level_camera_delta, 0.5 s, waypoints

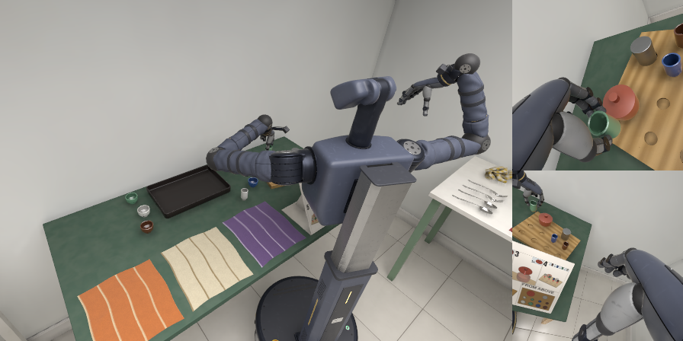R 659 438 1076, -11 99 -9, -47 3 88, 96, tips 15 -12 123, 21 106 124, 4 106 125, -13 107 122, -28 104 102. L 121 798 1286, -1 100 0, -25 0 -97, 27, tips 15 -25 124, 24 -68 126, 6 -66 125, -10 -42 56, -22 -42 51. Base. Camera 1760, 4 59 80, 100 -7 0

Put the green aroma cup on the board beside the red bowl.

R500500500t500500500i500500500 L594543507500527499485t501491498i499505499m500504499r500500500l501501501 B500500500
